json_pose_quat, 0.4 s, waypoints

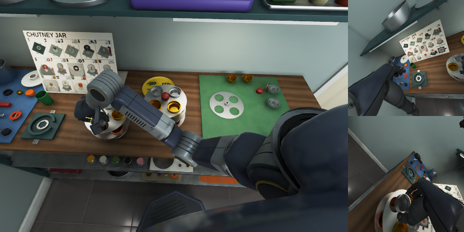R 489 126 156, 20 -7 -98, 35 94 0, 33, tips 15 13 124, 15 78 125, 6 45 62, -10 43 56, -22 42 51. L 485 368 393, 0 0 -100, -100 0 0, 96, tips 15 12 123, 21 -106 124, 4 -106 125, -13 -107 122, -28 -104 102. Base. Head -22 57. Camera 98 -24 656, 50 -21 -84, -38 -92 0
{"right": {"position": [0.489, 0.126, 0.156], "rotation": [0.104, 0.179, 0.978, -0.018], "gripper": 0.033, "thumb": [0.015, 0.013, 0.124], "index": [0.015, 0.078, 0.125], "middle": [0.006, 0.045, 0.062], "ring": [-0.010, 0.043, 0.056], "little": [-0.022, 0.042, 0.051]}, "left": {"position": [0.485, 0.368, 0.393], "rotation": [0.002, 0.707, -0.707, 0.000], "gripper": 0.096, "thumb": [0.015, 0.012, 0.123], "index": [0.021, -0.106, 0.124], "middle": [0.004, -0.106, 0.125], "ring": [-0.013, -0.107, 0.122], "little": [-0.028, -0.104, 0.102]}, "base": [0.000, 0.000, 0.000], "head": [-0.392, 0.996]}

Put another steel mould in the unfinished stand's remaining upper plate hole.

{"right": {"position": [0.489, 0.126, 0.146], "gripper": 0.018, "thumb": [0.016, 0.026, 0.123], "index": [0.016, 0.067, 0.124], "middle": [0.007, 0.045, 0.062], "little": [-0.021, 0.042, 0.051]}}
